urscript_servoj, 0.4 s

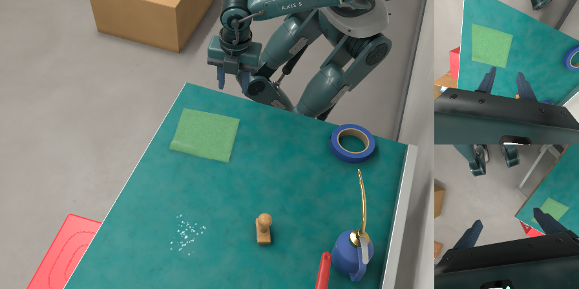R joints 103 6 -77 97 -75 102 -85, 348 53 266, 0 0 -100, 0 100 0, 110. L joints -37 136 29 99 124 -70 81, 462 317 207, 1 0 -100, -80 61 -1, 44. Torso joints 307. Camera 809 1017 1014, -24 -55 -80, -92 40 0
servoj([1.7912, 0.0962, -1.3406, 1.6933, -1.3172, 1.7861, -1.4914]) # right
rq_move(0) # right
servoj([-0.6413, 2.3672, 0.5068, 1.7201, 2.1649, -1.2241, 1.4139]) # left
rq_move(153) # left
set_torso([0.307])

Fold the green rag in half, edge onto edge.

servoj([1.7923, 0.0957, -1.3385, 1.6920, -1.3154, 1.7884, -1.4912]) # right
servoj([-0.6420, 2.3655, 0.5091, 1.7206, 2.1632, -1.2261, 1.4145]) # left
set_torso([0.270])
